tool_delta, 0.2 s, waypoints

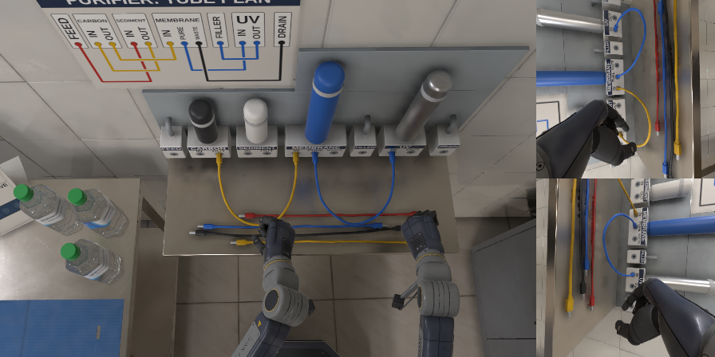R 370 1086 251, 58 69 43, -58 -2 82, 10, tips 15 29 124, 15 65 126, 6 43 74, -10 40 66, -21 39 60. L -18 1085 238, -59 69 42, -56 3 -83, 11, tips 15 -29 125, 15 -65 126, 6 -44 74, -10 -40 66, -21 -39 59. Base. Camera 1212, 0 95 32, 100 0 0

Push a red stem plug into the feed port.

R516477501513499514500t500500500i500499500m500500500r500500500l500500500 L514527505486499487499t501501499i500500500m500500500r500500500l500499499 B500500500
